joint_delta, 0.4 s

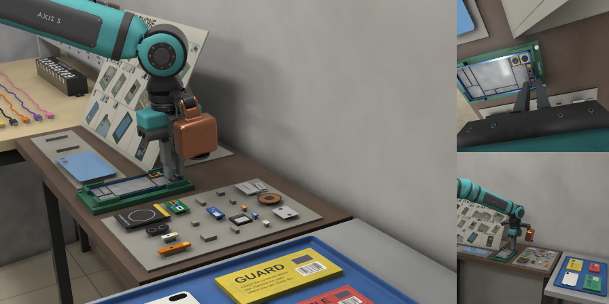R joints 44 6 106 0 68 62, 520 -436 38, 0 0 -100, 96 -27 0, 13. Camera -235 -1386 504, 64 68 -34, 71 -70 -6

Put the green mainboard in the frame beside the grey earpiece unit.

R560504478500519440520
